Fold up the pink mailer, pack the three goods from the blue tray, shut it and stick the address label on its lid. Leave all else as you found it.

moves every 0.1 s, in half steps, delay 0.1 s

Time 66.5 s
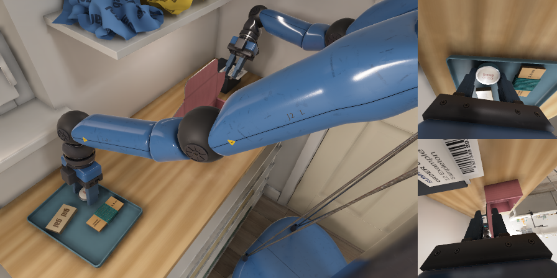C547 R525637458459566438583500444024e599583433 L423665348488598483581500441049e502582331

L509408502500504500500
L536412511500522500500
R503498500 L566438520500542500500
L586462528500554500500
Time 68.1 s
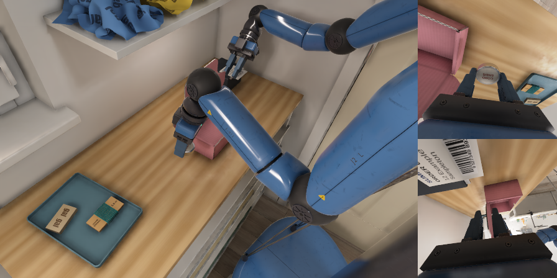C547 R525636458459566438583500444024e599583433 L493643381480598508459500409049e554607319

L578506613501516499500
L578504613501516499500
L578506610501514499500
L569520596501512499500
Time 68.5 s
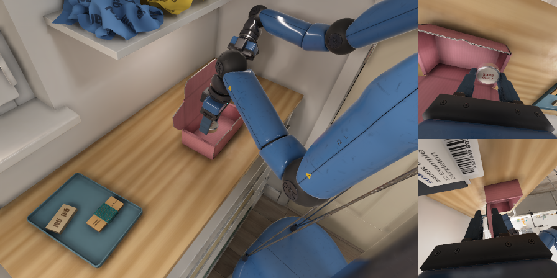C547 R525637458459566438583500444024e599583433 L510644406482598510448499414049e553605330

L556538581501510499500
L533558550
L511572518
L500570503
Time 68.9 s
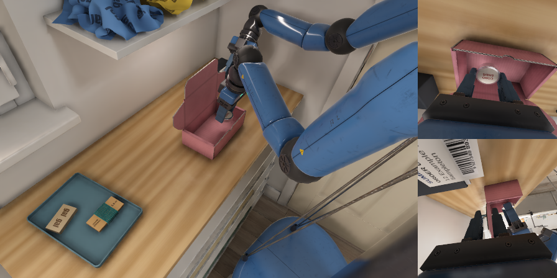C547 R525637458459566438583500444024e599583433 L520652420483598511444500417049e553603337

L499558499501502501510
L500536500501502501507
L500512500500500500500
hold
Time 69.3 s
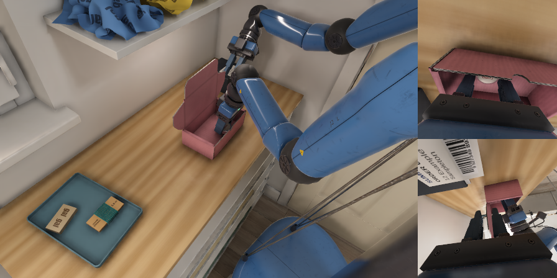C547 R525637458459566438583500444024e599583433 L520665420483598512443500418057e553603336

hold
hold
hold
hold
